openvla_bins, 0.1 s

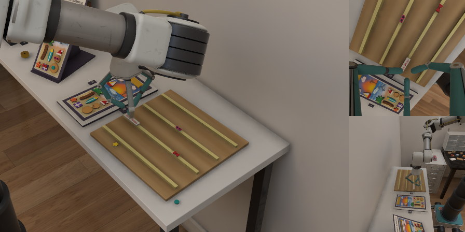R -125 -4 1363, 0 76 65, -74 43 -51, 23, tips 0 -18 168, 16 9 168, -15 9 167. Base. Camera 925, 0 -76 -65

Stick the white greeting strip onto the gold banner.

129 133 132 128 128 128 33 128 128 128 128 128 128 128 128 128 128 128 128
